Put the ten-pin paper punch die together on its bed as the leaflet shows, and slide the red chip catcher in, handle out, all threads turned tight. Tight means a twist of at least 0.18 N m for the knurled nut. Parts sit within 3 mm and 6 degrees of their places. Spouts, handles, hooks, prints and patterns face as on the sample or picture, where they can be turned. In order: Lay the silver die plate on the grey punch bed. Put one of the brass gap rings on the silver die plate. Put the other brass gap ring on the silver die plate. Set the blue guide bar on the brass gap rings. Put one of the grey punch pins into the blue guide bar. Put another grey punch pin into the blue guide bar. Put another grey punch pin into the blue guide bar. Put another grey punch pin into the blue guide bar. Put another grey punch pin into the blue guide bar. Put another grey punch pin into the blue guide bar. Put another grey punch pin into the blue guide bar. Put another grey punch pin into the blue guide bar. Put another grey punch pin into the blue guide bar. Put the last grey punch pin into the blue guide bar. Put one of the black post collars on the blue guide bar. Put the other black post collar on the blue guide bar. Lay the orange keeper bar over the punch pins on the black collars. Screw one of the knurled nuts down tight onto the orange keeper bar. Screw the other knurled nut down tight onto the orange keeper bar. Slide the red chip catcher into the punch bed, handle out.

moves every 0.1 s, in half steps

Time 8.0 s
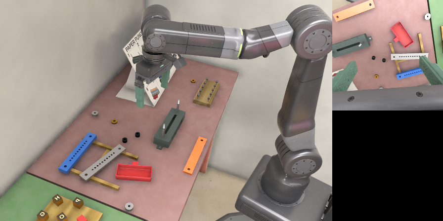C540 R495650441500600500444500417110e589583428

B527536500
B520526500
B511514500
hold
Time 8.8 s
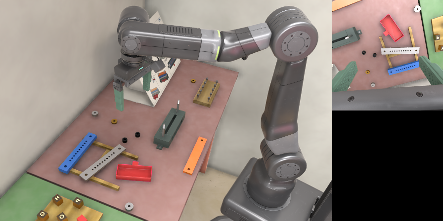C540 R484650437500600500444500417110e575583423

hold
hold
R496510501500488500500
R487524502500474500500
R471546503500452500500
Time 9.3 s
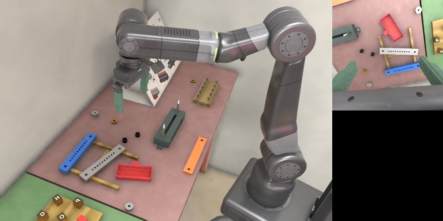C540 R483652437500600500449500414110e573584423

R461564503500434500460
R457576502500426500460
R457580502499422502460
R454582503499422502460
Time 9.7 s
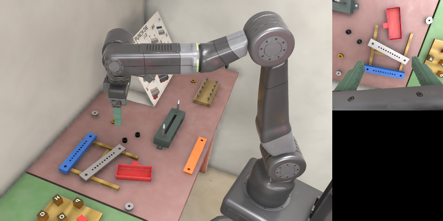C540 R475666437501600500495500400083e562588423

R454586503500422500474
R454590503500422500500
R457594502499422502500
R463596504499430502500
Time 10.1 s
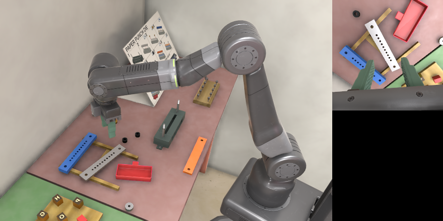C540 R463688438501600500557499418046e548595423

R470592502499440502500
R480572501501460503500
R491548501501480503500
R500522500
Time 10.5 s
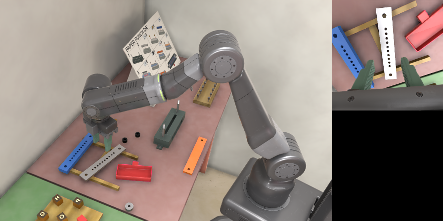C540 R458703438500600500579500438046e538601423

hold
hold
hold
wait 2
R504496501
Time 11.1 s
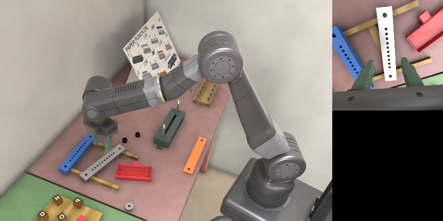C540 R458705438500600500579500439046e538601423

hold
R504496501
hold
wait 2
R502512501
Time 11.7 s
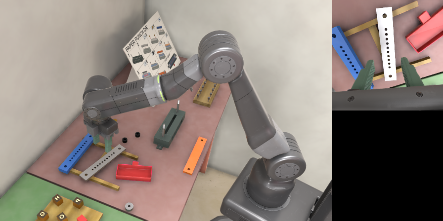C540 R458705438500600500579500439046e538601423

R502528501
R503552499
R503566499
R503566499
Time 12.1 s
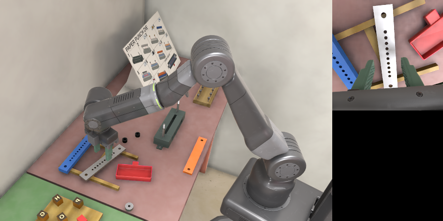C540 R458717438500600500579500439046e534605423

R503556499500500500500
R504538499
R502522501
R502508501
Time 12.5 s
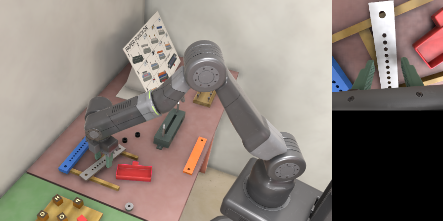C540 R458724438500600500579500439046e530608423

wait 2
R502498501500500500460
R502498501500500500460
R502498501500500500460
hold
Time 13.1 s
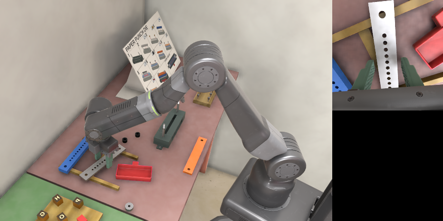C540 R458724438500600500579500439035e529608423

hold
R502498501500500500490
R502496501500500500490
R504482501500500500490
R511466506
